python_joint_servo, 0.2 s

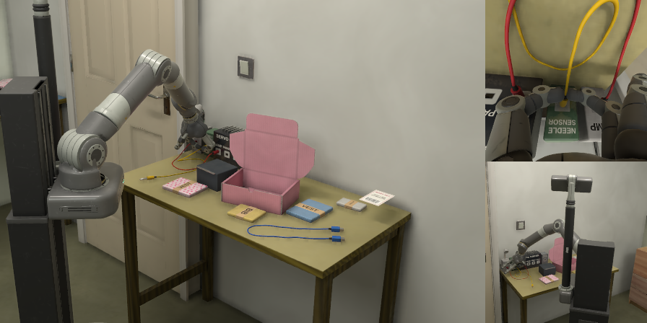R joints -49 54 22 77 -51 35 -58, 434 683 41, 26 35 -90, -77 64 3, 1, tips 0 -14 157, 30 116 164, 0 9 159, -30 118 162. Torso joints 709. Camera 407 -1860 987, 7 93 -37, 100 -7 2
arm.servo_j([-0.856, 0.938, 0.386, 1.345, -0.882, 0.618, -1.010])
arm.gripper.move(0.001)
arm.move_thumb(0.000, -0.014, 0.157)
arm.move_index(0.030, 0.116, 0.164)
arm.move_middle(0.000, 0.009, 0.159)
arm.move_ring(-0.030, 0.118, 0.162)
torso.move(0.709)

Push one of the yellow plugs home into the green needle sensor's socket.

arm.servo_j([-0.849, 0.968, 0.401, 1.285, -0.878, 0.650, -1.058])
arm.gripper.move(0.000)
arm.move_thumb(0.000, -0.010, 0.155)
arm.move_index(0.030, 0.110, 0.169)
arm.move_middle(0.000, 0.000, 0.154)
arm.move_ring(-0.030, 0.110, 0.168)
